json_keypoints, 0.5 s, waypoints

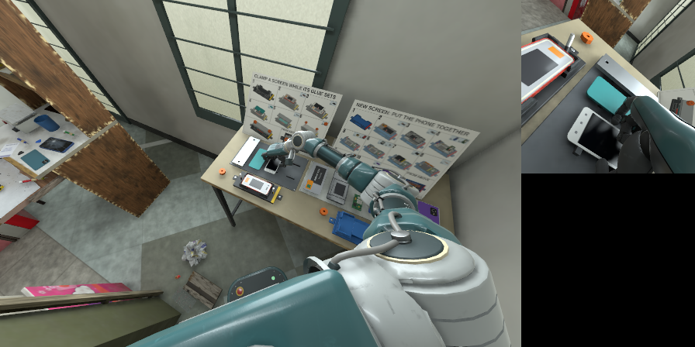R 566 -241 7, 0 0 -100, 69 72 0, 33, tips 15 14 109, 15 80 110, 6 43 74, -10 40 66, -22 39 59. Base. Head -18 57. Camera 120 -27 691, 51 -17 -84, -32 -95 0
{"arm": {"points": [566.7, -240.7, 127.5, 547.9, -260.3, 7.6, 584.8, -221.7, 7.4], "thumb": [15.2, 13.6, 109.3], "index": [15.2, 80.4, 110.3], "middle": [6.0, 43.4, 74.0], "ring": [-10.2, 40.3, 66.0], "little": [-21.6, 39.1, 59.5]}, "base": [0.0, 0.0, 0.000], "head": [-0.321, 1.000]}

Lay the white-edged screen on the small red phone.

{"arm": {"points": [566.9, -240.8, 126.7, 549.9, -258.8, 6.8, 583.7, -223.6, 6.7], "thumb": [15.0, 16.8, 108.5], "index": [15.7, 76.1, 109.3], "middle": [6.0, 43.4, 73.9], "ring": [-10.2, 40.3, 65.0], "little": [-20.6, 39.2, 58.8]}, "base": [-0.2, 0.3, 0.000]}
